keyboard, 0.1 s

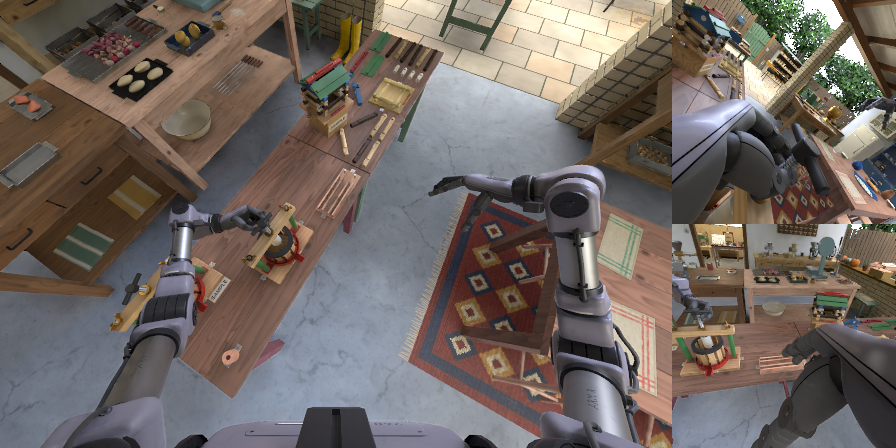R 292 522 245, -42 87 -25, -51 0 86, 96, tips 15 -12 123, 26 105 124, 5 106 125, -16 106 122, -40 102 103. L -241 701 264, 88 18 -44, -45 0 -89, 8, tips 15 -35 124, 21 -58 125, 5 -58 125, -12 -43 55, -28 -40 51. Base. Head 0 69. Camera 981, 0 93 36, 100 0 0

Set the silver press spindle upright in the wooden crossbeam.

L> r1 x8
